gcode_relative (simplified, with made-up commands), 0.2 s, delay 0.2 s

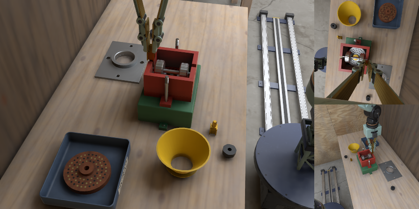R 702 275 1029, 0 0 -100, 100 -1 0, 10. Camera 543 1009 1555, 13 -69 -72, -98 -19 1

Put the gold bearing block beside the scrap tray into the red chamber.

G91 G1 X0.3 Y0.6 Z-2.7 A-0.1 B0.1 C0.5 S0.0
